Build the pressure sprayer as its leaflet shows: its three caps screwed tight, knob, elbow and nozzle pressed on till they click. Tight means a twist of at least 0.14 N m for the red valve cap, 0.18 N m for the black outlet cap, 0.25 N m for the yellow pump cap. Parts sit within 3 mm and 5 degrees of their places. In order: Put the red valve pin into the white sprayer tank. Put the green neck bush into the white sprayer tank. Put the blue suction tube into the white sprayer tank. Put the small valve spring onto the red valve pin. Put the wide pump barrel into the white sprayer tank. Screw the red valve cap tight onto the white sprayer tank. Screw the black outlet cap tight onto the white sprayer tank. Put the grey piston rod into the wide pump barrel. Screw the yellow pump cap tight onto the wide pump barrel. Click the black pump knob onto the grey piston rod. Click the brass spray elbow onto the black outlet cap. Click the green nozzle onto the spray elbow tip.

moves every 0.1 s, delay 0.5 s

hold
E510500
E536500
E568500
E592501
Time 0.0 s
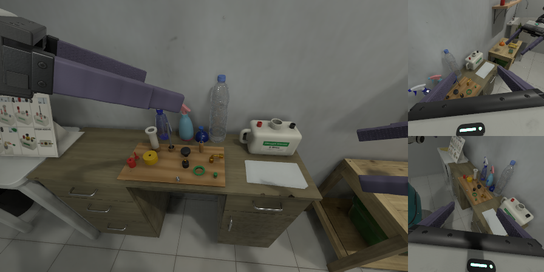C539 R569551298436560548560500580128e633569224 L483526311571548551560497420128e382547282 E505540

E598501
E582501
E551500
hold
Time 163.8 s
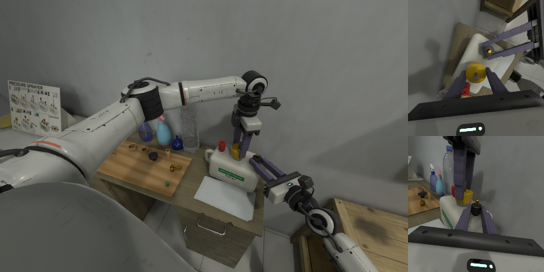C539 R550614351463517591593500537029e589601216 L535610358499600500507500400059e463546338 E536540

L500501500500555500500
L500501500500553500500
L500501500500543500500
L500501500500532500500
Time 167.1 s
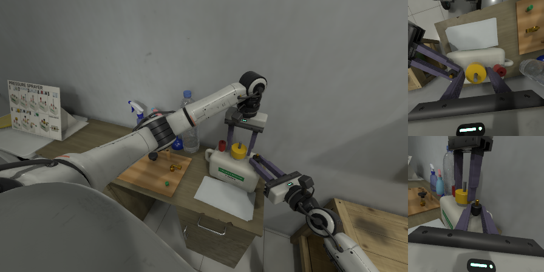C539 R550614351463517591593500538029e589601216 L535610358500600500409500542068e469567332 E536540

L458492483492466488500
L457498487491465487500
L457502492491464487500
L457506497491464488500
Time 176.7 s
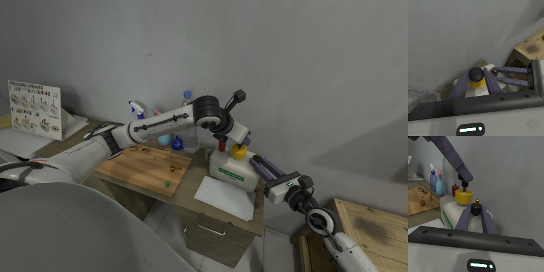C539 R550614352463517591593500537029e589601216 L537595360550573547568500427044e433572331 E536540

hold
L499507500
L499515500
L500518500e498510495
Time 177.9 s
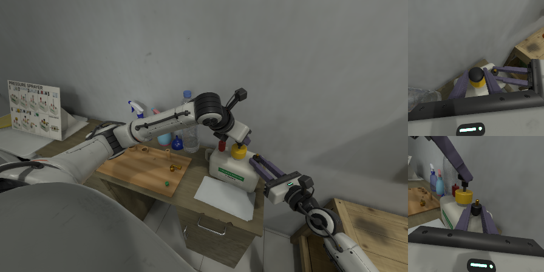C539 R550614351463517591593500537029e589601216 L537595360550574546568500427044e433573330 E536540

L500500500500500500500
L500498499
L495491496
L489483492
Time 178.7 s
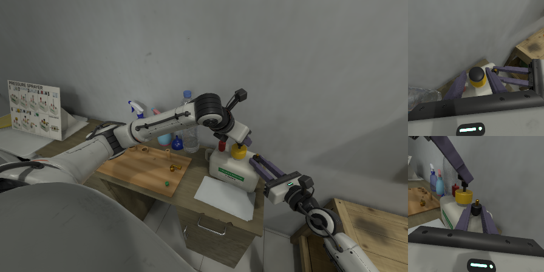C539 R550614351463517591593500537029e590601216 L536596360549574547569501427058e433573330 E536540

L440511517503498504500
L441516515504498503500
L444522512505497501500
L447528508505497500500
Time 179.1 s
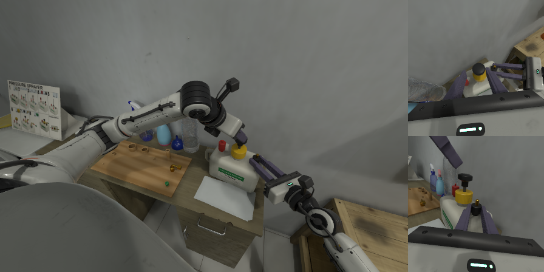C539 R550614351463517591593500537029e589601216 L527586356548574547569502427058e427568331 E536540

L452536503505497498500
L457541498504496496500
L460545492501497496500
L462546489499496496500
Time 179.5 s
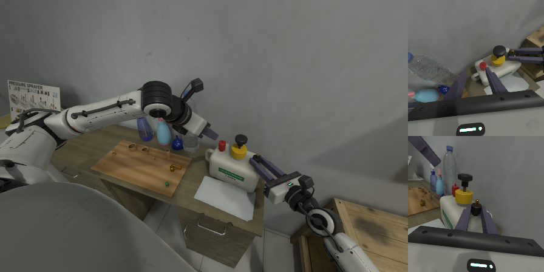C539 R550614351463517591593500537029e590601216 L499591362543573553571509430058e393549315 E536540

L464547487498496495500
L466545486496496496500
L470538487495496498500
L477528490496497499500
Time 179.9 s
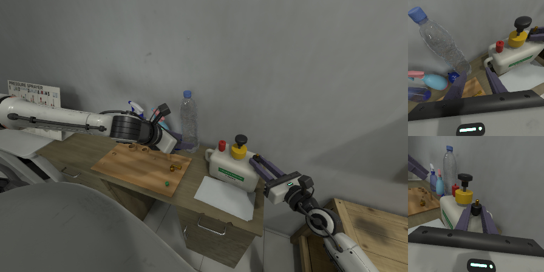C539 R550614351463517591593500537029e589601216 L480605363542568560575512434058e385529305 E536540

L485517494497498499500
L491510497
L496505498499499500500
hold
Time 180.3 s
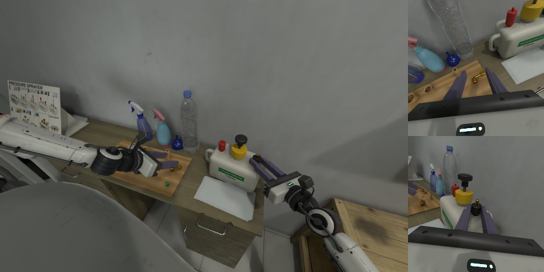C539 R550614351463517591593500537029e590601216 L463628357543568560579503439058e383528301 E536540

hold
hold
L503505505500500500473
L507510510
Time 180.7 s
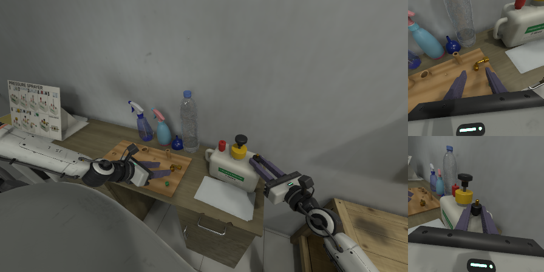C539 R550614351463517591593500537029e589601216 L457635354543569558581500441058e383529301 E536540

L510513512
L510514513
L510514513
L509513512
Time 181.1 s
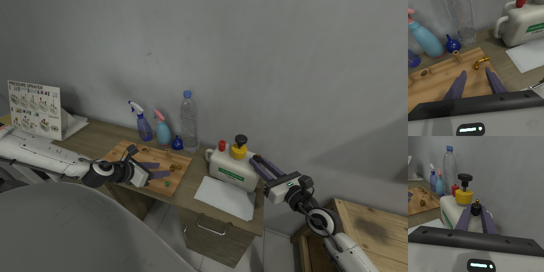C539 R550614351463517591593500537029e589601216 L457635354542569558581500441058e383531302 E536540

L506509508
L504505505
hold
hold
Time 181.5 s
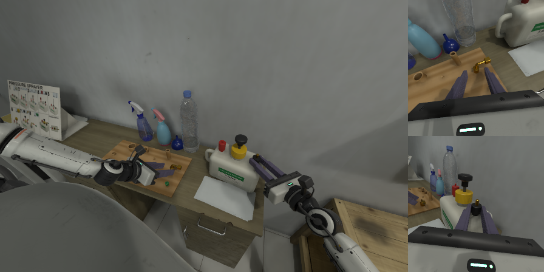C539 R550614351463517591593500537029e589601216 L461641360542569558581500441032e386539306 E536540

hold
L500500500500501500469
hold
hold
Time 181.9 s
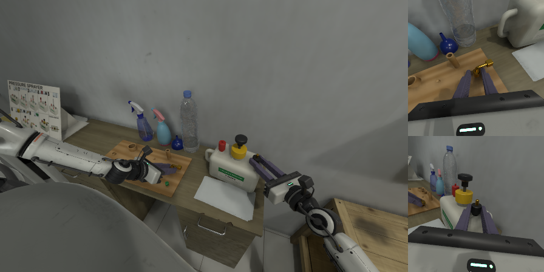C539 R550614351463517591593500537029e589601216 L463645363542569558581500441031e387542308 E536540

hold
hold
hold
L500495500
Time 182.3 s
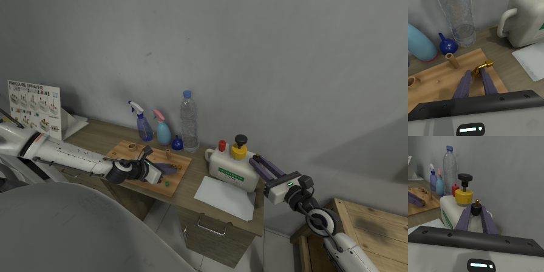C539 R550614351463517591593500537029e589601216 L463645363543569558580500441031e387542308 E536540

L500485500
L504474499500500501500
L512467496499500502500
L524464493498500503500
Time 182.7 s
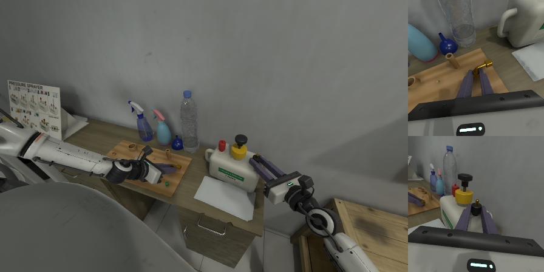C539 R550614351463517591593500537029e589601216 L463645363543569558580500441020e387542308 E536540

L537465488497501505500
L545466483497502506500
L547467481497502506500
L547467481498502506500e526539527
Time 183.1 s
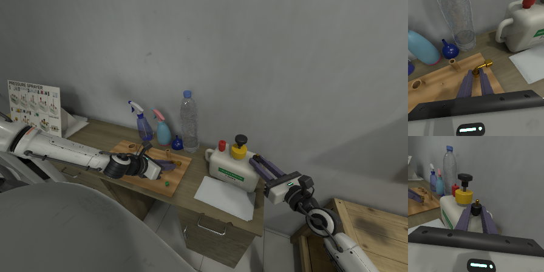C539 R550614351463517591593500537029e590601216 L466634363542570558581501441020e385536306 E536540

L547467481498502506500
L547467482499501505500
L548468482499501504500
L550469484500502502500
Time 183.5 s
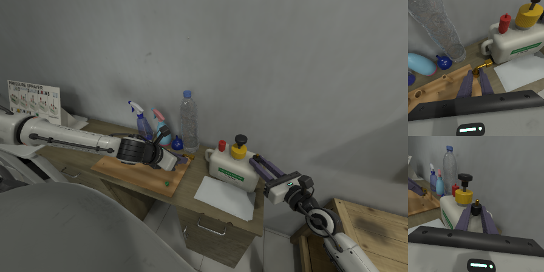C539 R550614351463517591593500537029e589601216 L482621357537575554579504439020e387540308 E536540

L552472487501502500500
L556476491502503498500
L560480497502504495500
L561487506502505491500
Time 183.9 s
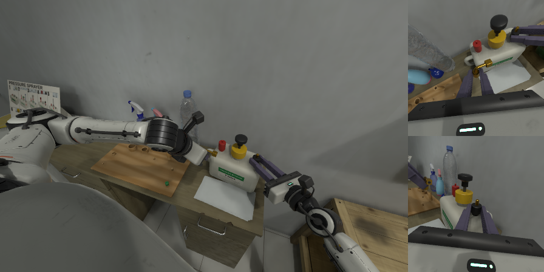C539 R550614351463517591593500537029e590601216 L506604348532580551577509437020e411561326 E536540

L560495515503506487500
L547506517503505488500
L526518511502503492500
L510521505501502495500
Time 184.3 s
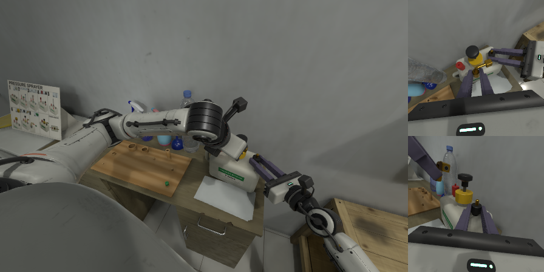C539 R550614351463517591593500537029e589601216 L531593344536578551574509434020e440565335 E536540

L502515502
L499508501
L499504500
hold
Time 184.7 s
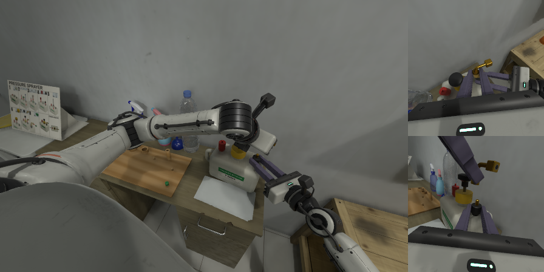C539 R550614351463517591593500537029e589601216 L550594349549571550571501429020e448567334 E536540

hold
hold
L500502500501500500500
L501505500501500499500
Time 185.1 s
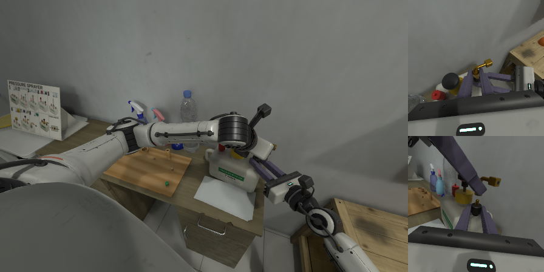C539 R550614351463517591593500537029e589601216 L551599350552569550570500428020e446571333 E536540

L501508499
L500508500
L499508500
L500508500
L500505500
